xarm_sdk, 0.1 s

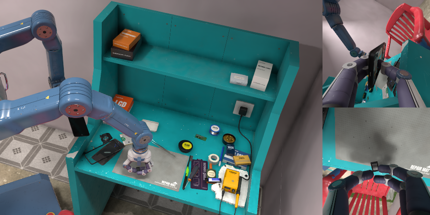R 575 -378 43, 0 0 -100, 87 -48 0, 3, tips 0 -14 130, 12 11 132, -12 1 130. L 423 -55 155, 3 -100 -1, -38 0 -93, 0, tips 0 7 145, 12 -6 146, -12 -6 146. Camera 145 -1153 1218, 40 62 -67, 87 -48 8
right.set_servo_cartesian([575.1, -377.8, 42.8, -179.9, -0.2, 61.0])
right.set_gripper_position(21)
right.move_thumb(0.0, -13.9, 130.1)
right.move_index(11.5, 11.3, 131.6)
right.move_middle(-11.5, 1.2, 129.6)
left.set_servo_cartesian([422.9, -54.7, 154.9, -90.5, -22.1, -178.2])
left.set_gripper_position(0)
left.move_thumb(0.0, 7.3, 144.7)
left.move_index(11.5, -6.1, 146.1)
left.move_middle(-11.5, -6.1, 146.0)

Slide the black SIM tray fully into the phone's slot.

right.set_servo_cartesian([564.4, -345.2, 64.4, -178.3, -1.7, 55.6])
right.set_gripper_position(0)
right.move_thumb(0.0, -10.4, 128.4)
right.move_index(11.5, 4.8, 128.4)
right.move_middle(-11.5, 1.9, 129.6)
left.set_servo_cartesian([422.6, -54.3, 155.3, -90.3, -22.1, -178.3])
left.move_thumb(0.0, -10.9, 135.5)
left.move_index(11.5, 9.8, 138.2)
left.move_middle(-11.5, 8.7, 139.0)
